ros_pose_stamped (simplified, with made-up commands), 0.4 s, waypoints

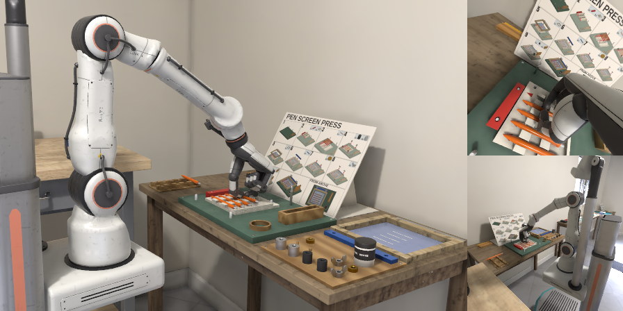R 535 -6 21, -13 10 -99, 97 -17 -14, 0, tips 25 54 155, 26 79 157, 9 63 93, -14 60 83, -31 58 75. Base. Camera -464 -1100 455, 64 74 -20, 76 -65 3
pose: {position: {x: 0.5354, y: -0.0065, z: 0.0214}, orientation: {x: -0.766, y: -0.638, z: 0.016, w: 0.080}}
gripper: {position: 0.0000}
thumb: {thumb_x: 0.0246, thumb_y: 0.0536, thumb_z: 0.1549}
index: {index_x: 0.0259, index_y: 0.0788, index_z: 0.1571}
middle: {middle_x: 0.0093, middle_y: 0.0629, middle_z: 0.0925}
ring: {ring_x: -0.0139, ring_y: 0.0598, ring_z: 0.0827}
little: {little_x: -0.0306, little_y: 0.0579, little_z: 0.0750}
base: {forward: 0.0000, left: 0.0000, turn_left: 0.000}

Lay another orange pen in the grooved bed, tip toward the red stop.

pose: {position: {x: 0.5355, y: -0.0061, z: 0.0194}, orientation: {x: -0.766, y: -0.638, z: 0.016, w: 0.080}}
thumb: {thumb_x: 0.0252, thumb_y: 0.0567, thumb_z: 0.1537}
index: {index_x: 0.0263, index_y: 0.0752, index_z: 0.1552}
middle: {middle_x: 0.0092, middle_y: 0.0629, middle_z: 0.0927}
ring: {ring_x: -0.0141, ring_y: 0.0600, ring_z: 0.0821}
little: {little_x: -0.0303, little_y: 0.0583, little_z: 0.0747}
